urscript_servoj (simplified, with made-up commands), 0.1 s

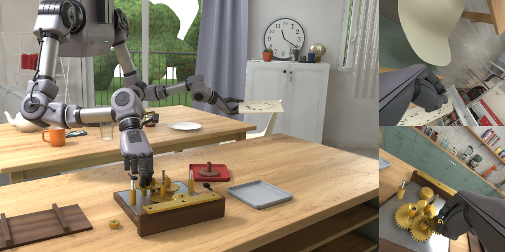R joints 1 31 98 -2 -76 62, 463 -525 921, 4 -1 -100, 57 -82 3, 6, tips 15 36 124, 21 58 125, 5 57 125, -12 43 56, -28 40 51. L joints 11 10 96 155 50 38, 626 349 998, 86 46 22, -19 -11 97, 0, tips 15 -40 124, 21 -52 125, 5 -53 125, -11 -54 121, -29 -53 107. Torso joints 537. Base. Camera 797 -1425 1301, -22 95 -23, 97 24 2
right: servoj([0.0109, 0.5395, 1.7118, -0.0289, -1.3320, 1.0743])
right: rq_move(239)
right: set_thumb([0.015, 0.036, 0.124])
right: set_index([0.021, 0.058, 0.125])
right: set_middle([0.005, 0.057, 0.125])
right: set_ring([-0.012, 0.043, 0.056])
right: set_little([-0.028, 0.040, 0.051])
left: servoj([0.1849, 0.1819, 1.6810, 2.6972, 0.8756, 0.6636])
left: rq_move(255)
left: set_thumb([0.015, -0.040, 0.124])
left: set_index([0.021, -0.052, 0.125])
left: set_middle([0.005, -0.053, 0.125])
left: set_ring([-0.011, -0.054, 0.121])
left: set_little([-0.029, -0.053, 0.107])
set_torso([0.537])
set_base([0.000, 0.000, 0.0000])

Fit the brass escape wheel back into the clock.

right: servoj([0.0124, 0.5391, 1.7113, -0.0288, -1.3321, 1.0738])
right: rq_move(255)
right: set_thumb([0.015, 0.037, 0.124])
right: set_little([-0.027, 0.039, 0.051])
left: servoj([0.1851, 0.1827, 1.6806, 2.6982, 0.8713, 0.6694])
left: set_thumb([0.026, -0.088, 0.089])
left: set_index([0.018, -0.023, 0.108])
left: set_middle([0.005, -0.040, 0.118])
left: set_ring([-0.011, -0.048, 0.119])
left: set_little([-0.031, -0.053, 0.107])
